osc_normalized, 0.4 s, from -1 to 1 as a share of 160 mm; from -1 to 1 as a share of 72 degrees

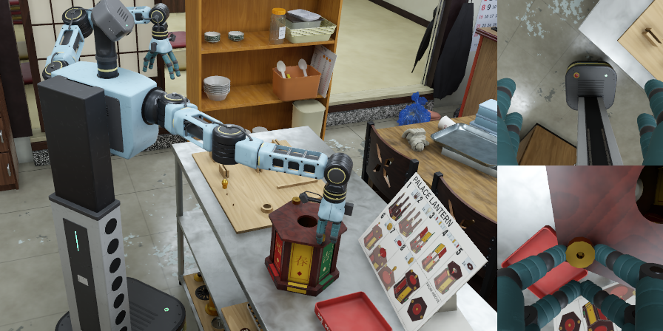R 8 -795 210, 0 1 -100, 98 20 1, 20, tips 18 -18 130, 19 18 131, -19 6 127, -19 -6 127. L 440 92 354, 0 0 -100, 0 -100 0, 112, tips 19 66 131, 19 -66 131, -19 -66 131, -19 66 131. Base. Camera -1129 -1135 1126, 76 40 -52, 49 -87 5

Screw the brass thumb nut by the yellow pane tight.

[-0.085, 0.043, 0.001, 0.000, 0.000, -0.656, 0.91, 0.000, 0.000, 0.000, 0.000, -0.006, -0.007, 0.000, -0.006, 0.000, 0.000, 0.006, 0.000, 0.000, 0.000, 0.000, 0.000, 0.000, 0.000, -1.00, 0.000, 0.000, 0.000, 0.000, 0.000, 0.000, 0.000, 0.000, 0.000, 0.000, 0.000, 0.000, 0.000, 0.000, 0.000]
